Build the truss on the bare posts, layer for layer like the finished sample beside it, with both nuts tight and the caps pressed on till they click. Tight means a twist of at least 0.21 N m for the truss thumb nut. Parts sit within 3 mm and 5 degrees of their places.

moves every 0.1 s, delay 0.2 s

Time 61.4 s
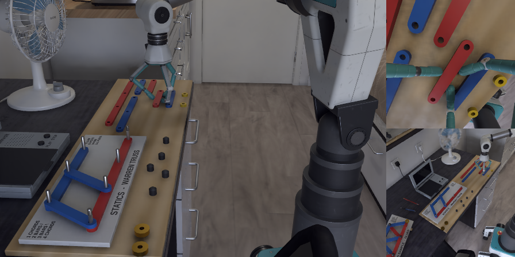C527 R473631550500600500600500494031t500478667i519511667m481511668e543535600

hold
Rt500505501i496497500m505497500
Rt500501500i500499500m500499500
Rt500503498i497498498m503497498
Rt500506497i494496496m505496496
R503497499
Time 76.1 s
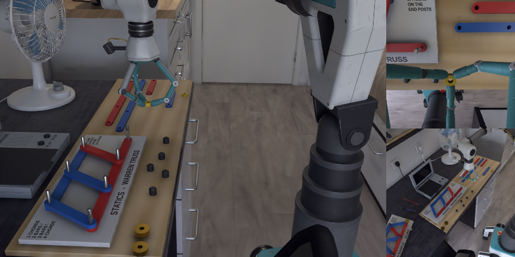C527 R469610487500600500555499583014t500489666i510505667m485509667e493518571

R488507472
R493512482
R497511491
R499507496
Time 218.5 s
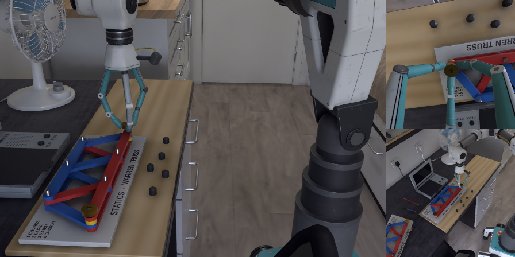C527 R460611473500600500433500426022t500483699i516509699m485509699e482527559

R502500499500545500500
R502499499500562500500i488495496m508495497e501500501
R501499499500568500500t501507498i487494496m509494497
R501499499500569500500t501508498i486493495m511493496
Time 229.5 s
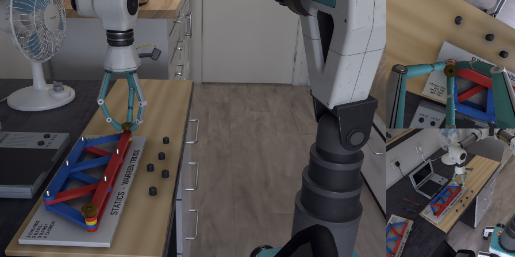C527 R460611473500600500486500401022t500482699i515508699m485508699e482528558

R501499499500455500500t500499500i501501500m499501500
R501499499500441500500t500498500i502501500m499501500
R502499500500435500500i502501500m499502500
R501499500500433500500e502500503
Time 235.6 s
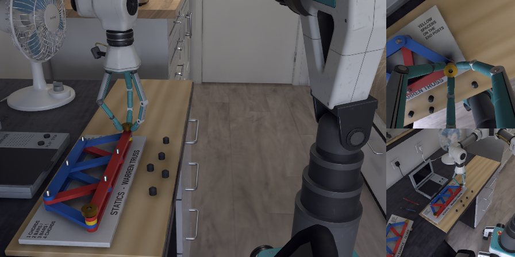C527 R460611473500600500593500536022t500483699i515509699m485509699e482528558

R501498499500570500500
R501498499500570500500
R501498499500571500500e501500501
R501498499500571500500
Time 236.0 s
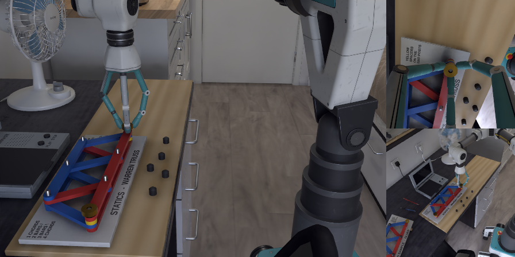C527 R460612473500600500590500456022t500483699i515509699m485509699e482528558

R501498499500571500500
R501498499500567500500e501500502
R501498500500548500500
R501498500500526500500
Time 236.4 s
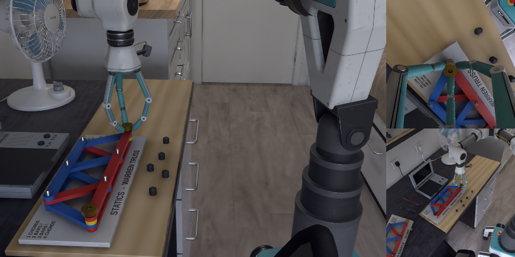C527 R460612473500600500529500404022t500483699i515509699m485509699e482528558

hold
hold
hold
hold
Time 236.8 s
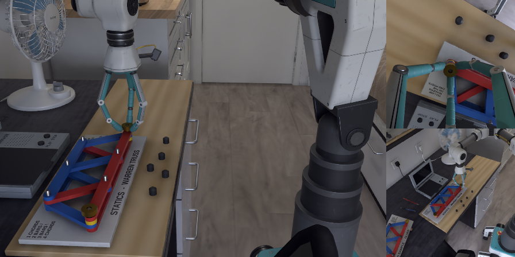C527 R460612473500600500487500401022t500483699i515509699m485509699e482528558

R501498499500499500500t500506499i494497498m506493498
R501498499500493500500t500499500i500499500m501500500
R501498499500474500500i501500500m499500500
R501499500500453500500t500499500i501501500m499501500
R501499500500437500500t500498500i502501500m498501500e501500501
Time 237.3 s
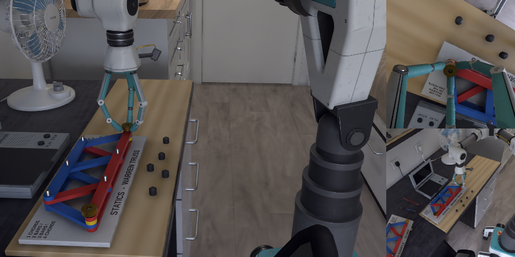C527 R460612473500600500488500401023t500482700i515509699m485509700e482528558

R501499499500431500500t500498500i502501500m498502500
R501498499500429501500t500498500
R502499499501428501500m498501500
R501499499501428501500t500499500i501500500e500500500
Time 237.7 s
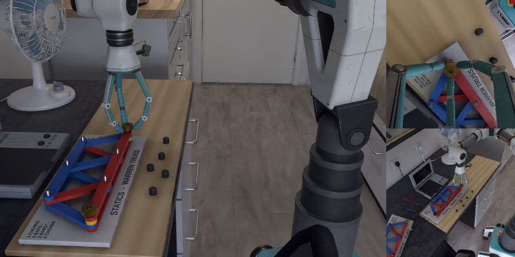C527 R460611473500600500548500413028t500479699i518511699m482510700e482528558

R501499499500428500500t500499500i501500500
R501498499500428500500
R501499499500428500500e501500502
R501499499500428500500
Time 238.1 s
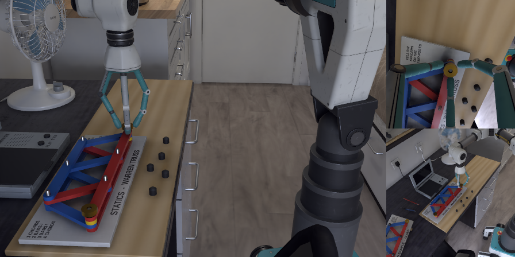C527 R460611473500600500597500477032t500478700i519511699m480511700e482528558

R501499499500428501500
R501499499500428500500
R502499500500428500500e502499503
R501498499500428500500
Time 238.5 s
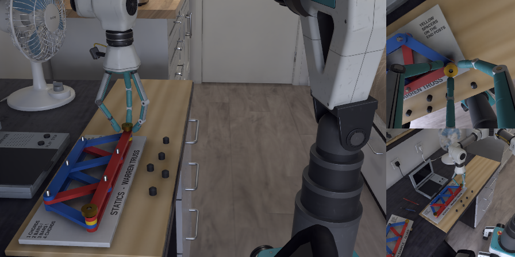C527 R460611473500600500582500557032t500477700i519511699m480511700e482528558

R501498499500428501500
R501499499500429501500
R501500500500429500500e501501501
R501499500500428500500
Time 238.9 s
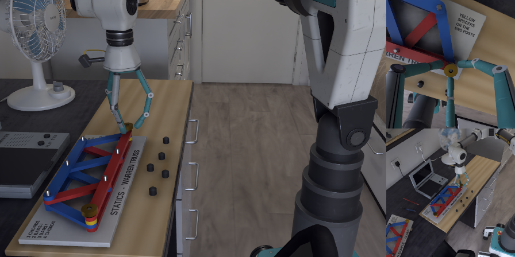C527 R460611473500600500512500599032t500477700i519511699m480511700e482528558

R501498499500428500500
R501498499500428500500
R501499499500428500500e501500502
R501499499500428500500
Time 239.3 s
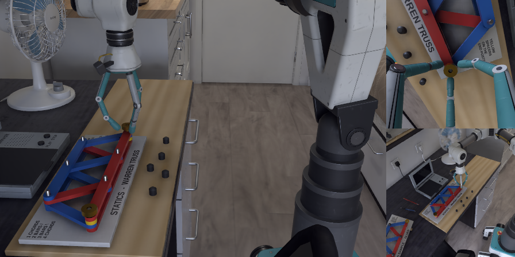C527 R460611473500600500435500576032t500477700i519511699m480511700e482528558

R501499499500428501500
R501499499500428501500
R501499500500428500500e501500501
R501499500500429500500
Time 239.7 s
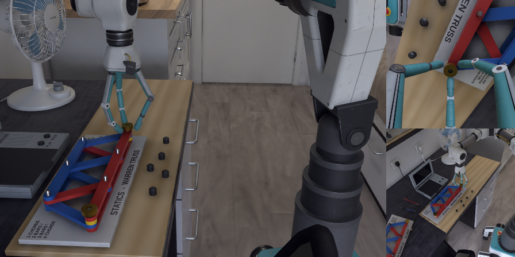C527 R460611473500600500400500502032t500477700i519511699m480511700e482528558

R501498499500432500500
R501499499500452500500
R501499499501474500500
hold
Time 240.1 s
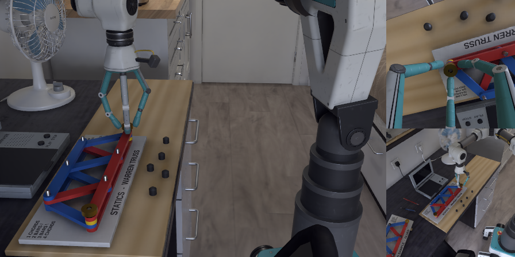C527 R460611473500600500431500428032t500477700i519511699m480511700e482528558

hold
hold
hold
R501499499500501500500t500505500i496497500m505497500
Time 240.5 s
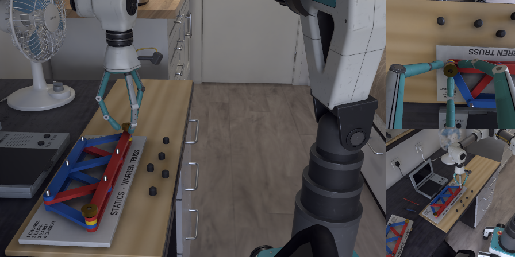C527 R460612473500600500449500414032t500477700i519511699m480511700e482528558

R501498499500504500500
R502498499500508500500t500505500i496498500m505497500
R501499499500515501500t500500499i499500500m501499500
R501499499500532501500t500505498i494497498m506496497e502498504
R501499500500550500500t500509497i489494496m512493495
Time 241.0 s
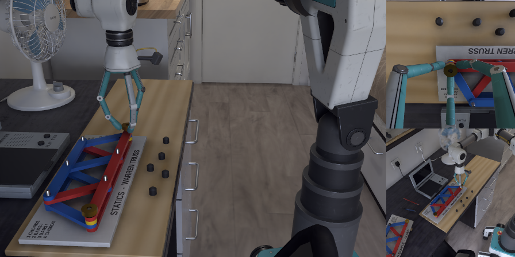C527 R460611473500600500444500417025t500481700i516509700m484509700e482528558

R501499500500563500500t500512497i485493495m515491494
R501499500500568500500i485494495m513490495
R501498499500570500500t500510497e501500501
R501498499500571500500t500508498i487496496m511490496
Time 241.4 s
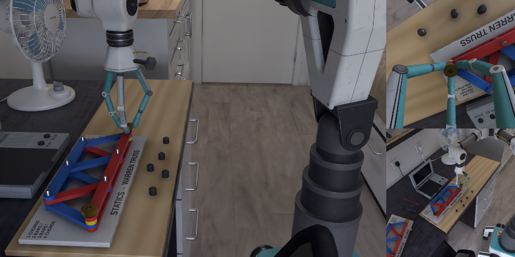C527 R460612473500600500408500460022t500483699i516507699m486510699e482528558

R501498499500571500500t500506498i489497496m508491496
R501499499500571500500e501500502
R501499500500571500500m509492496
R502498500500571501500i489497497
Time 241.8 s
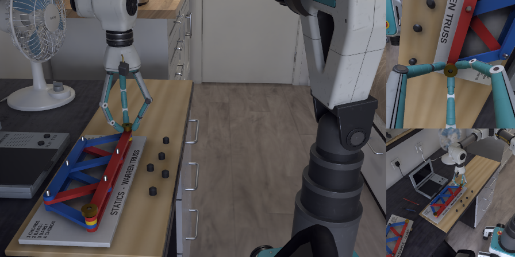C527 R460612473500600500408500540022t500483699i515508699m485509699e482528558

R502498500500570501500
R502499499500570500500e501499501
R502499499500571500500
R501498499500571500500t500508498i487496496m511491496
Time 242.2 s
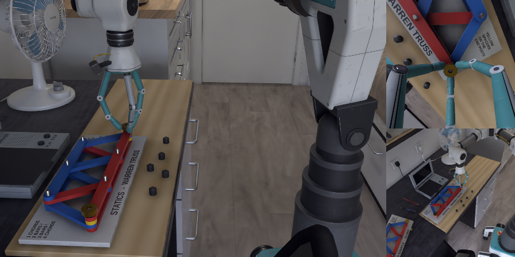C527 R460612473500600500467500594022t500482699i515508699m485509699e482528558

R502498499500571500500t500507499i489497497m509492497
R501498499500571500500e501501502
R502499499500571500500
R501499499500571500500t500508497i487496496m511491495
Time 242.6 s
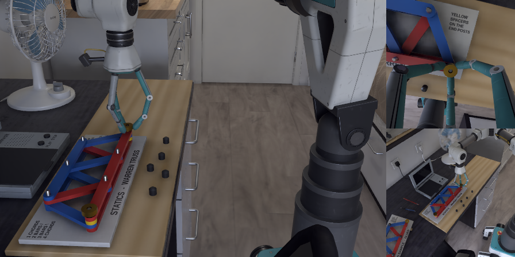C527 R460612473500600500547500589022t500483699i515508699m485509699e482528558

R502499499500570500500e501500501
R501499499500570500500t500509497i486495495m512490495
R501498499500570500500i485495495m513490495
R501499499500571500500
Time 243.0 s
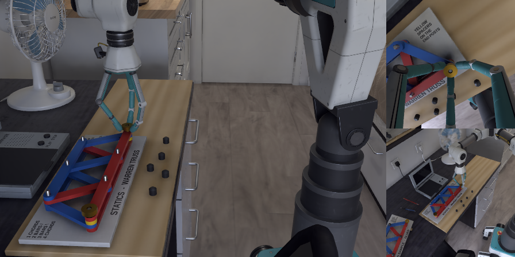C527 R460612473500600500597500526022t500483699i515508699m485509699e482528558

R501498499500571500500t500510497m514490495e501500502
R501498499500571500500
R501498499500571500500
R501499499500571500500m514489494e501500501
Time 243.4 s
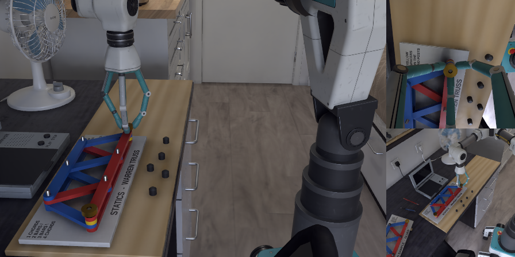C527 R460612473500600500585500447022t500483699i515508699m485509699e482528558

R501499499500571500500
R501498499500567500500
R501499499500548500500
R500498499500526500500
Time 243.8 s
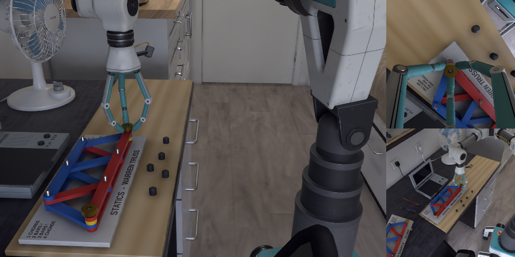C527 R460612473500600500519500402022t500483699i515508699m485509699e482528558

hold
hold
hold
hold
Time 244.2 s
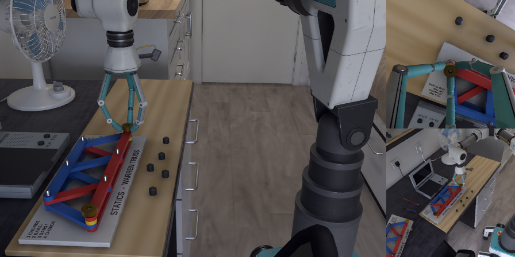C527 R460612473500600500487500401022t500483699i515508699m485509699e482528558

R501498499500498500500t500505499i492498498m507495498
R501498499500493500500t500501500i500500501m500500501
R501498499500475500500t500499500i501500500m499500500e501498502
R501499499500455500500t500499500i501501500m499501500
R501499499500440500500t500498499i502501499m499501499
R501499499500434500500t500498499i502501499m498502499
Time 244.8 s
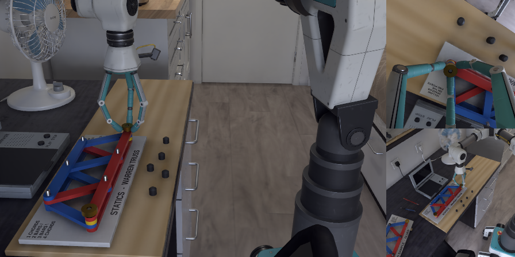C527 R460612473500600500496500400025t500481699i516509700m483509700e482528558

R501499500500433500500t500498500e501500501
R501499500500432501500i502501500m498501500
R501499499500432501500t500499501
R502499499500432501500
